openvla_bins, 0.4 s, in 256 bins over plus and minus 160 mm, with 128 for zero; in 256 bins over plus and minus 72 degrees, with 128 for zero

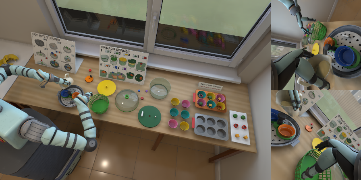R -362 80 1362, -3 52 85, 19 -84 51, 78, tips 13 -6 104, 18 84 106, 3 85 105. L -576 -56 1429, 9 12 99, -98 -15 11, 79, tips 13 7 104, 18 -87 105, 4 -82 106. Base. Camera 1354, 3 -51 -86

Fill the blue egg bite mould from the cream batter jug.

128 128 128 128 128 128 247 128 128 128 128 128 128 128 128 128 127 134 132 141 130 127 202 129 129 129 128 128 128 128 128 128 128 128 128
